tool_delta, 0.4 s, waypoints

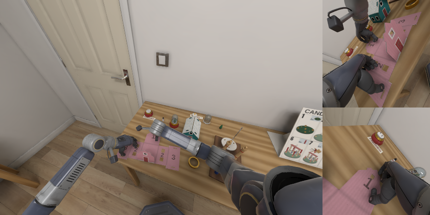R -30 640 422, 0 100 -6, 3 6 100, 30, tips 16 17 107, 16 79 108, 6 44 74, -10 40 66, -21 39 60. L -190 622 305, 0 100 0, -73 0 -69, 58, tips 15 -11 124, 21 -84 125, 4 -84 125, -12 -87 122, -27 -88 110. Base. Camera 1438, 0 67 74, 100 0 0

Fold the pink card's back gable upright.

R501497493501500500498t500500500i501495500m500500500r500500500l500500500 L500502511498500500503t500501501i500499500m500499500r500500500l500500499 B500500500
